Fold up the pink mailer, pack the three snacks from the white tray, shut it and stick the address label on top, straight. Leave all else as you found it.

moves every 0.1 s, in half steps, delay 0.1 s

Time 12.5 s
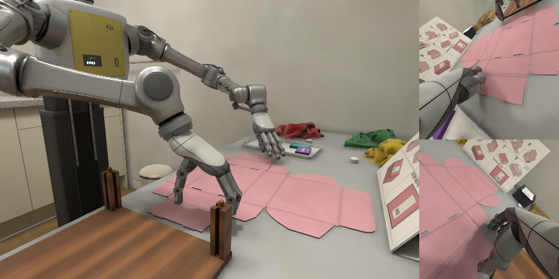C514 R496565359488599504596513474081t511503634i525599636m506601635r489600631e391494364 L547571470498600505475495597040t530396601i529345604m505334610r481344605e502500568

R498514501t500502500i500499500m500499500 L498516501
Rt500504500i500498500m500498500
R496510501499500503500t499496500i500499500m500498501
hold
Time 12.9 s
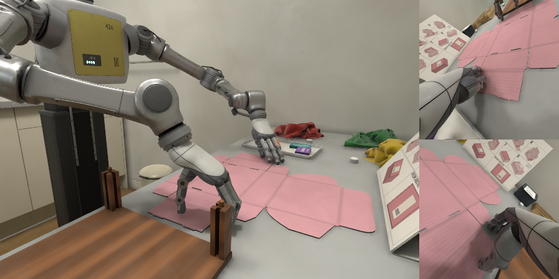C514 R497567359490599503596511474075t512507634i525598635m506599635r489599631e391495364 L547574471499600504474496597041t530396601i529345604m504333608r481344605e501501568

Lm500503503
R492508503 L497500499
R489504512 L487496499
R481500525 L472494502m500503504
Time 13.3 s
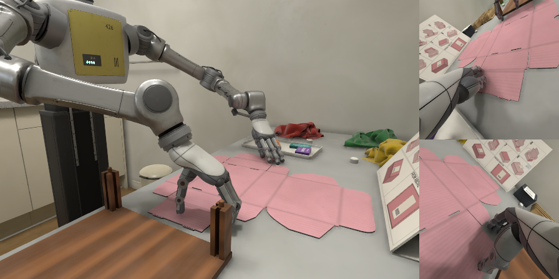C514 R497567360490599502596510474078t511504634i525598635m506599635r489599631e390495364 L547574470499600504474496597041t530396601i529345604m504333608r481344605e501502568

R461500539m501498501 L458494519503502501500m501503504
R443500551i501499500 L446496542
R432500556502502503500 L441496552m502503504
R432500556 L441498555501502502500
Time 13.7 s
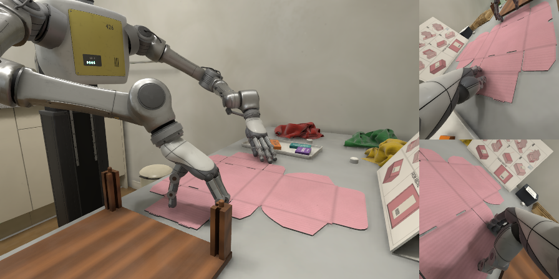C514 R489566368489599502596511474077t511504634i525597635m507598636r489599631e381497362 L538573476499600505475495597040t530396601i529345604m504334610r481344605e498502578

R434502555e456506492 L442500554m501502502
R436502556501502502500i499500500m500499500e458506492 L443502551501502502500m501503503e481488554
R434502555 L441500552m501502502e480486552
R437502553502502503500i499500500 L445500550501502502500m501501501e480490548
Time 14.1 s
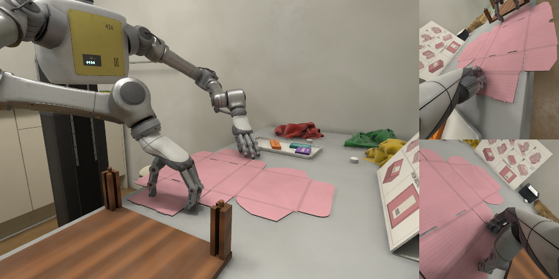C514 R476566379490599502595511472077t511504634i525597635m507597636r489599631e370499360 L527573486500600504476496597040t530396601i529345604m505335611r481344605e493500591

R458500534 L464500532e488494528
Le499496506
R497502502m500501500 Lm500501501
L500500500
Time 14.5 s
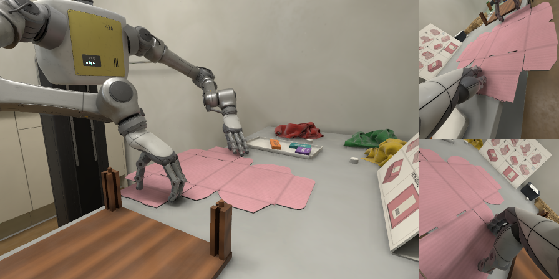C514 R469566385489599503595512471076t511504634i524598635m507596636r489599631e367500360 L521573492499600504477496597040t530396601i529345604m506335611r481344605e491500595

R498496504i501500500 L502500503501504502500m499501500
R503476522500500500500m500503500 L528498505497514499500
R512458545499500496500 L554496509492522498500m499501501
R520466571498500494500 L559498505490528500500
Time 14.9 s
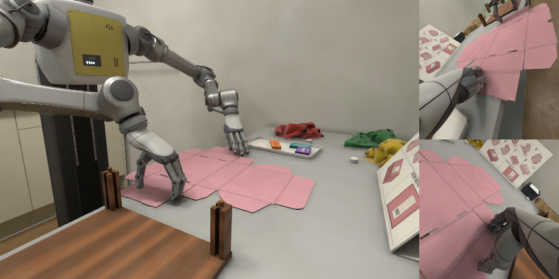C514 R469564388489599503595511471077t511504634i525598635m507598635r489599631e369500361 L525573492499600503484497599039t530396601i529345604m505336611r481344605e494495594

R525486590498498494500m500499500 L550500499491530501500m500499499
R528500597497498492500m500499500 L544502494491528501500
R529502599497498492500e555546542 L540504492491528501500m500499499
R527504600497500492500e558542545 L538504491491530501500
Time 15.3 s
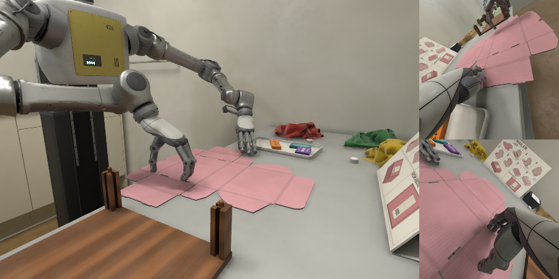C514 R476561406494600501596506472077t511504634i525597635m507598635r489599631e379508368 L536574492499600496504504600040t530396601i529345604m505335610r481344605e500490587

R528502597499500491500e557540548 L536504492491532501500
R525506597499498491500e553542553 L538504491491532501500
R524512588497498492500e546540553 L538506491493530500500
R514524556e527532540 L538506491493530500500
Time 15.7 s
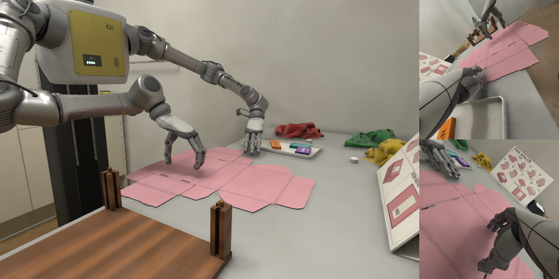C514 R481562424499600500596501472077t511504634i525597635m507598635r489599631e387515375 L543575490496599490524510596040t530396601i529345604m505335610r481344605e501494579

R503534522499500496500e503524522 L533504492493528500500
R495524503496500491500 L519500492496518501500
R491506501491500484500
R489500505488500479500t500501500 L498498501
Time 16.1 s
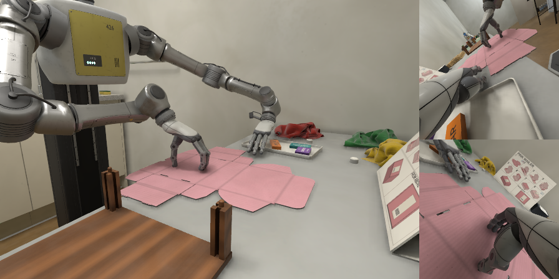C514 R484567432505600497596494472078t511503634i525597635m507597635r489599631e389521382 L550576488493599485542516589040t530396601i529345604m505335610r481344605e504497566

R491500504488500479500
R492502503489498481500
R493502500491498484500
R494504499495500489500
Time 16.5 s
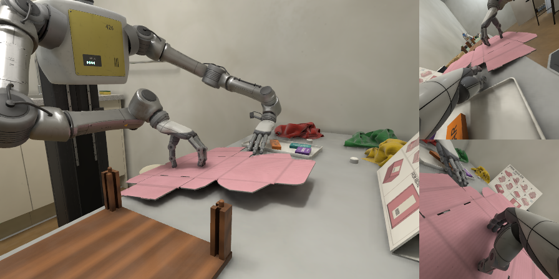C514 R483566433518598489594479474077t511504634i525597635m506598635r489599631e385525383 L550577488493599486542516589040t530396601i529345604m505335610r481344605e504497566

L495498496
Rt500501500 L486500480500502500500
L477502463500506500500
L472500452500508500500
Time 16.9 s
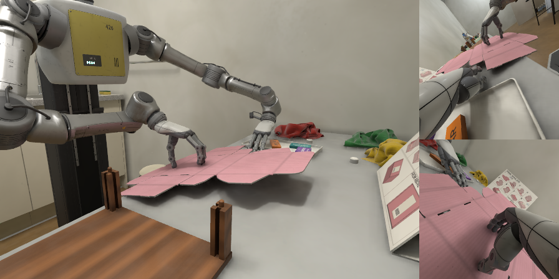C514 R482566433521597487594476474077t511504634i525597635m507598635r489599631e384525384 L548577486493599486543516589040t530396601i529345604m505335610r481344605e504498564

Rm500501500 L471500454500508500500
L480498470
hold
hold
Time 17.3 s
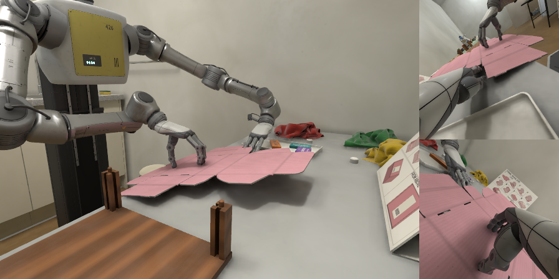C514 R482566433521597487594476474078t511504634i525597635m507598635r489599631e384525384 L544577478492599486547516587040t530396601i529345604m505335610r481344605e504499560

hold
R504508495509500513500
R507510493516500528500t500501501e530474487
R507510493516500528500t500501501m499500501e531472486
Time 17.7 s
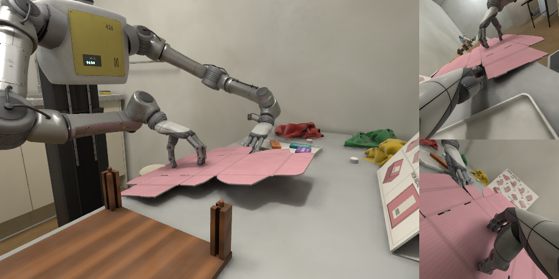C514 R483566432515598491595483473078t511504634i525597635m507598635r489599631e387523382 L544577478492599486547516587040t530396601i529345604m504335610r481344605e504499560

R504508495513500523500 L498494497502500499500
R499510496508500512500 L492470488505502497500
R498512497t499500500i500499500 L485446479510504493500
Rt500505500i499496500m500499500 L477438467512502492500e519456499
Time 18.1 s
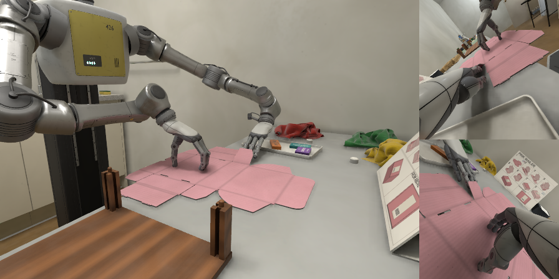C514 R484567432502600499596498473078t511504634i525597635m506597636r489599631e391520381 L543574477494599489547513587039t530396601i529345604m504335611r481344605e505496562

R495512496500502500500t500511500i499493500m500497499 L472444459514502493500m501499499
R496512498t500515500i499493501m500496500 L467458448518502490500
Rt500512500i500498500m500497500 L464474440521500488500
Rt500509500i500499500 L463500438521500488500m501497497
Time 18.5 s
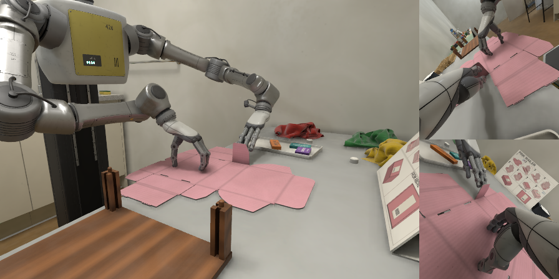C514 R483567432501600499596499473073t511505634i524593636m506594635r489599631e391520381 L538564468501600501549499587039t530396601i529345604m505336612r481344605e509488557

Rt500506500i500501500m500502500 L465518446518500490500m500497497
Rt500505500i500502500 L477518467510500493500
Rt500504500
Rt500503500i500503500m500502500 Lm500499499
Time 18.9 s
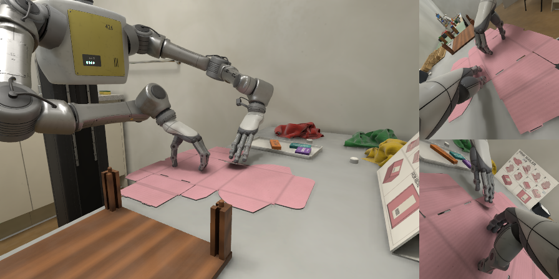C514 R483567432501600499596499473073t511504634i524593635m506595635r489599631e391520381 L533566460507599512548486587041t530396601i529345604m505333609r481344605e509489550

L501500502500500500500
Rt500502500i500504500 L500500500m500501501
L502496503
L513484523492500506500m499501501
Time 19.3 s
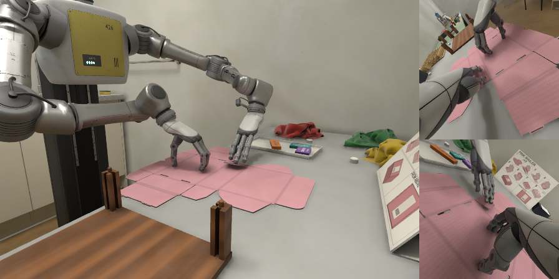C514 R483567432501600499596499473075t511504633i524593635m506596635r489599631e391520381 L533566460507599512548486587041t530396601i529345604m505333608r481344605e509489550

Rt500502501 L526476545484500509500
L535486561482500510500m499501501
L534498567487500509500m500501501e493500543
L521492566493492505500m500501501
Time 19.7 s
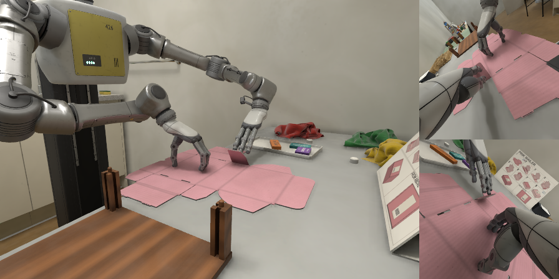C514 R484567432501600499596499472076t511504634i524595636m506596635r489599631e391520381 L538563469501600502549498587040t530396601i529345604m504334609r481344605e508488561

L507478560498486501500
Rt500502500 L497480538
L497490514502496499500
hold
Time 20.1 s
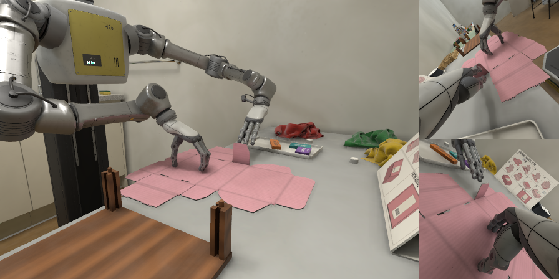C514 R484567432501600499596499472076t511504634i524596635m506597635r489599631e391520381 L540560479500600499543500590040t530396601i529345604m504334610r481344605e507486570

hold
hold
hold
R528486491m500501500 L453506523497488502500
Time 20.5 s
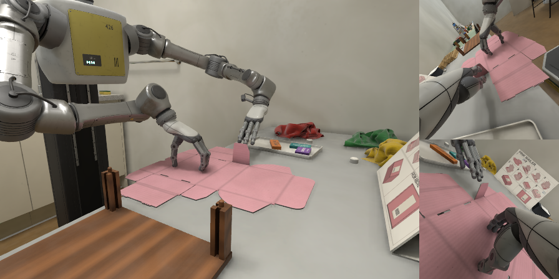C514 R484567432501600499596499472076t511504634i524595635m506597635r489599631e391520381 L540561479500600500543500590040t530396601i529345604m504334610r481344605e507485570

R563464486t500501500i500503500m500502500r500501500 L406512547492474503500
R597466482t500498500i500503500m500503501 L380516563489468502500e454492624
R601486482500500500500i500503500r500502500 L377514560488470503500e450488612
R574512483m500501500r500501500 L374518550488472503500e441508598
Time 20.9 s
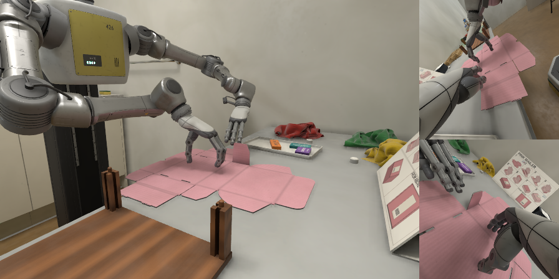C514 R501563429500600499596500472080t511503634i524599636m506600636r489600631e403515384 L519564490499600494523506597040t530396601i529345604m504334610r481344605e499484593

R534528489 L371520538488472503500e429538587
R507534495 L366522524488476503500e414572573
R498530497 L361524513488478501500
R494522499 L365526505490480500500
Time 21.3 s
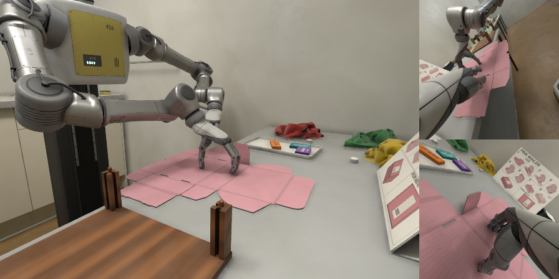C514 R506567427501600499596499472081t511502634i524600636m506598635r489600631e406515387 L492568495500599486505514599040t530396601i529345604m504334610r481344605e481497609

R494522499 L370528502490480500500
L374530500490480500500
Rm501502501 L372530501490480500500
Ri501500500 L374532497490480500500
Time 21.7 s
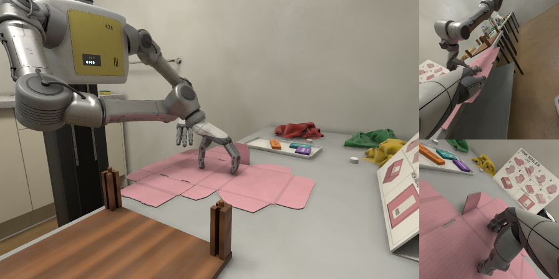C514 R506567427501600499596499473081t511502634i524600635m506598634r489600631e406515387 L465573495502598479491521597040t530396601i529345604m504334610r481344605e450520616

Rm501503502 L383540493490480500500
L417564482494482499500
Rt500501501m502504502 L460582469499486498500
Rt500501501 L514560454
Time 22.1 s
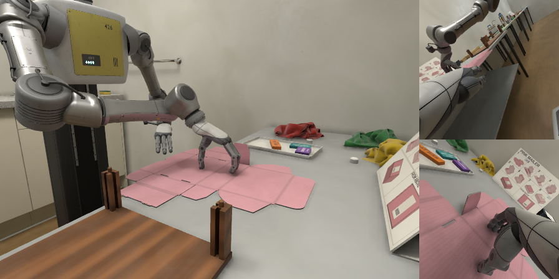C514 R506567427501600499596499472081t511502634i525600635m506598635r489600631e406515387 L448586492506597475478526594040t530396601i529345604m504334610r481344605e418534611

L554522448500498500500
Rt500501500 L548502464
Rm501505501
Rt500503500i499498500m501502500 L502498499
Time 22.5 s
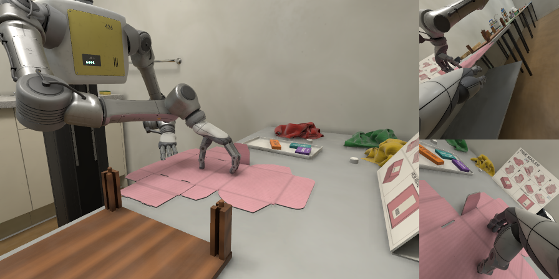C514 R506567427501600499596499472081t510501634i525600635m506597635r489600631e406515387 L455589485506597475477526594040t530396601i529345604m504334610r482344606e425538604

Rt500508500i499495500m500501500 Lr499500500
Rt500507500m500499500 L502492499
Rt500506501i500498501m500500501 L502468499
Rt500505501i500499501 L505440497r499499499
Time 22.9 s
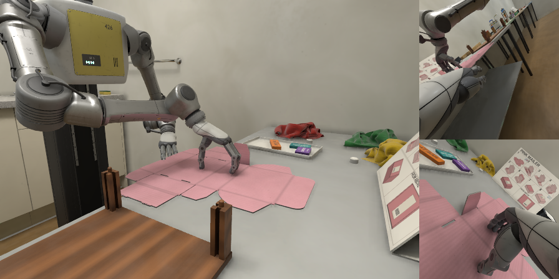C514 R506567427501600499596499472080t511501633i524598635m506598635r489600631e406515387 L455587485506597475477526594040t530396601i529345604m504334610r482345607e426538604

L516430491
Rt500503500i500500499 L529430482
Rm501501500 L544440472500500500500r498495495
Ri500501500 L555452467503500501500r497495494
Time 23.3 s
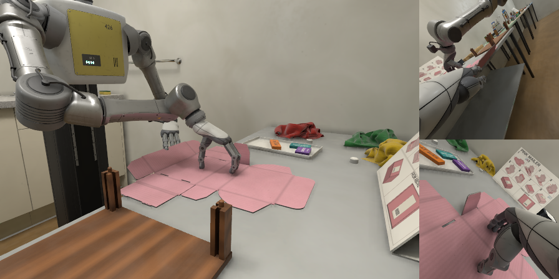C514 R506567427500600499596500472080t511502633i524598635m506598635r489600631e406515387 L461574482505597476477525594040t530396601i529345604m504334610r484349611e436537602

L563464464514500503500r496495494
Rt500502501 L568476461522498504500r494492490
L566498462521498505500r493491489
Ri501500500 L559520466515498504500r493491489
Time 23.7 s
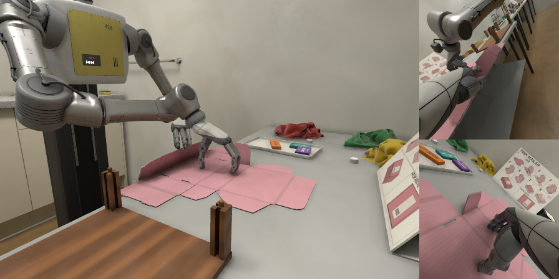C514 R506567427501600499596499472080t511502634i524598636m506599635r489600631e406515387 L473569475503599488477513597040t530396601i529345604m504334610r484346609e455536591

Rt500501500 L537522480r493493491
L518514490506498501500r491494492
Lr491496493
Lr491498495
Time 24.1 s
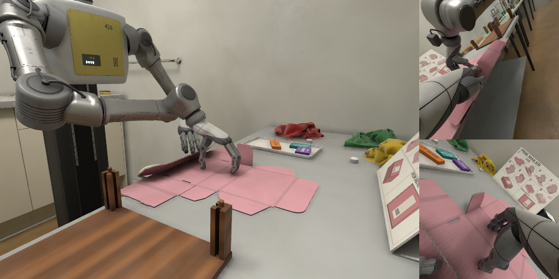C514 R506567427500600499596500473078t511506634i525599635m506600635r489600631e406515387 L477571473504599488478513597041t530396601i529345604m507333609r482339600e458536588

Lm497501502r492499496
Lm497502502r492499497
Lm496501501r492500497
Lm496502502r492500498
Lm496502502r492501498
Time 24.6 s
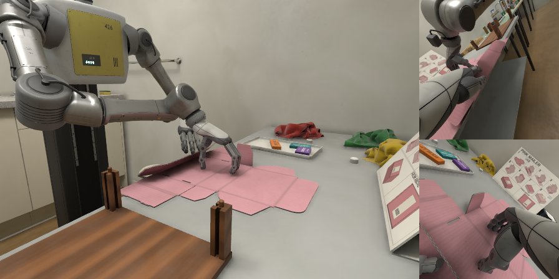C514 R506567427500600499596500473078t511506634i525599635m506600635r489600631e406515387 L477571472504599488478513597040t530396601i529345604m506334609r481339600e458536588

L506510498509496506500r492500497
Lm496502502r492500497
Lr492500496
Lr492499496
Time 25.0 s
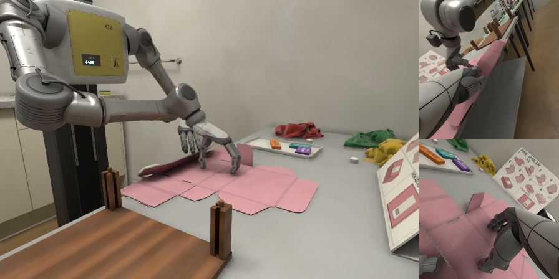C514 R506567427500600499596500473078t511506634i525599635m506600635r489600631e406515387 L477571472504599488478513597040t530396601i529345604m506334610r481339600e459536588

Lm496502502r493499495
Lm495502502r495501498
Lr497502501
L504510499m494502503r498503503
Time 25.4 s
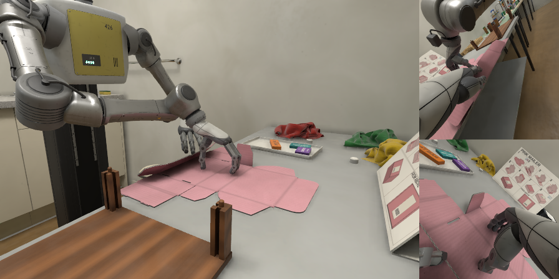C514 R506567427500600499596500473078t511506634i525599635m506600635r489600631e406515387 L478571472504599488478513597040t530396601i529345604m507334609r475338595e459536588

L499508503508496504500r498503505
L479494515504496502500m493503503r499504506
L454482529497496502500m493502502r500504506
L439492535486498500500m497502501r501504506
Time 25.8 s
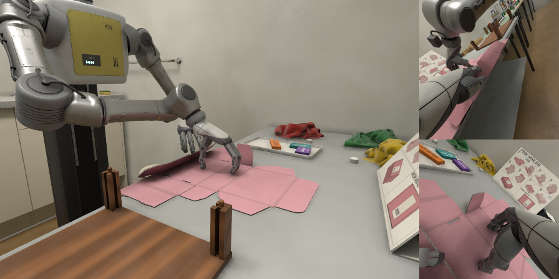C514 R506567427500600499596499473078t511505634i524599635m506599635r489600631e406515387 L475569474504599486478514596039t530396601i529345604m501336612r474340598e454536592

L434514535481498496500m503499499r501504506
L434534535486498497500m505498498r502505507
L437542536r503506508
L460534523502500503500r505507510
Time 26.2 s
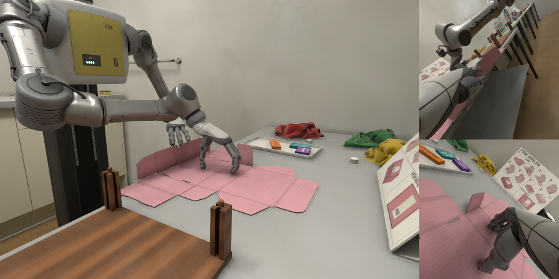C514 R506567427500600499596500473078t511506634i525599635m506600635r489600631e406515387 L462571481507596473477528593040t530396601i529345604m504335610r474337595e434537603

L484522509r506508513
Lr506509513
Lr506509512
Li500500501r501500500
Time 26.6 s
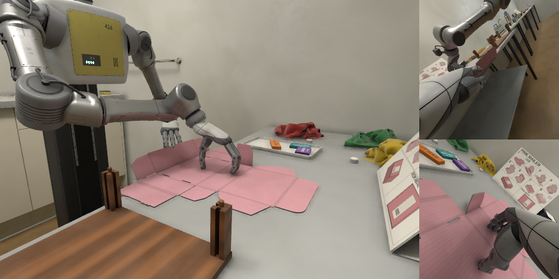C514 R506567427500600499596499473078t511505634i525599635m506600635r489600631e406515387 L459574483507596474477527593040t530396601i529345604m504334610r480345607e432537604

Lt498509510i499505507m500503503
Lt491539529i498518518m501512511r500505504
L498500501t484576534i497527522m502530519r504517515
Lt482596520i497534521m502544520r506526518
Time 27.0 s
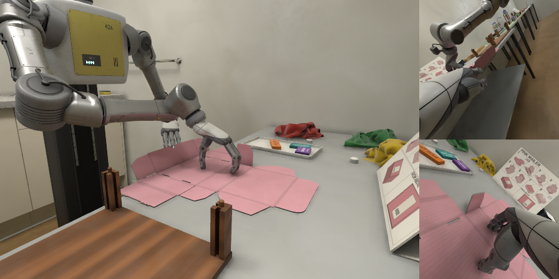C514 R506567427500600499596499473078t511505634i525599636m506600635r489600631e406515387 L459575483506597475477526594054t524420622i527357617m505343619r482348610e432537604

Lm501533511r506534518
Li499514506m500520505
Lt498516496r502513505
Lm500504501
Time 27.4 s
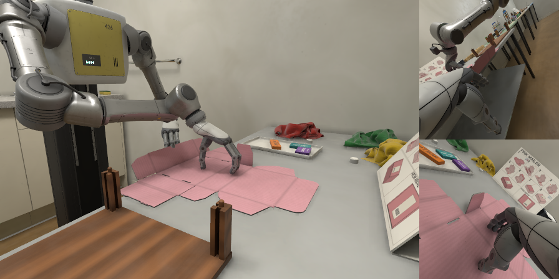C514 R506567427500600499596499473078t511505634i525599636m506600635r489600631e406515387 L458575483506597475477526594102t510504635i525387634m506385635r488384631e432537604

R492516503m500500501 L503492501500502500500t500501499i500505501m500503500r500503500
R492474503t499497500i500501500r500501500e502488489 L516452501506508501500t501494501i500508501m500506500r500506500
R492430503t499496500i500501500m500501501e507470478 L528412502510514500500t501491501i500510501m500509500r500509500
R492420498t499496500i500502500m500501500r500502500e506468477 L526416502510512500500t502490500i500510500m500510500r500510500
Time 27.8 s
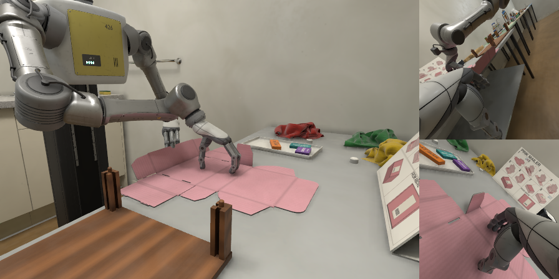C514 R506564427500600499596500472080t511503634i525600636m506600635r489601631e407512385 L461568483505597477480523595095t510504634i525395636m506391635r489391631e444534604

R483446500501500497500i500502500 L514444503506508501500t502490500i500510500m500510500r500510500e585460497
R480464499t500499500m500501500 L505460497504508502500t501497500i500503500m500510500r500510500e612434501
R482470498499500498500 L505464497504508502500t501497500i500503500m500505500r500505500e676366495
R484472499499500498500 L510466500506506501500t500497500i500501500m501500500r500503500e698320481
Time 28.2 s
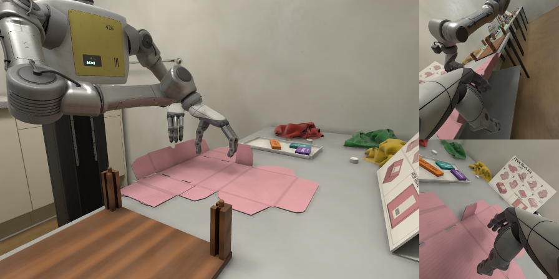C514 R503552427502600499596498472085t510500634i525601636m506601635r489602631e406509381 L464556483503598481487519597075t511495634i525404636m506404635r489404631e469518603

R483472497499498498500 L515468504504506502500t501483500i500508500m500502500e669312467
R472472498499498496500 L519464499504506502500t500499500i500501500m500502500e630330452
R432476493498498489500 L537454477509514503500t500492500i500505500m500505500e603352434
R394484488497496485500 L558448446514520503500t499507500i500497500m500501500e586374417
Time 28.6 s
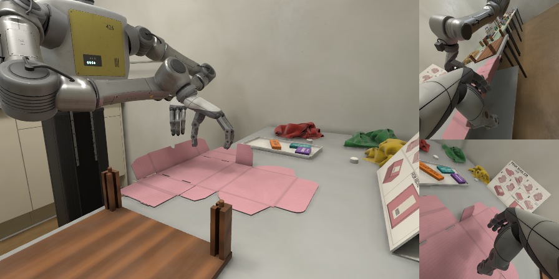C514 R499547427505600498596495473085t510500634i525602636m506602636r489602631e400509377 L468550483502599484491516598064t512487634i525408636m507406635r489406631e498484594

R373492485498494482500 L570464418513522501500m500499500e572402397
R372498486498494482500 L572486404510520500500e560424386
R373498488496494483500 L573498401510520500500
R373498488496494483500 L573502401509520499500
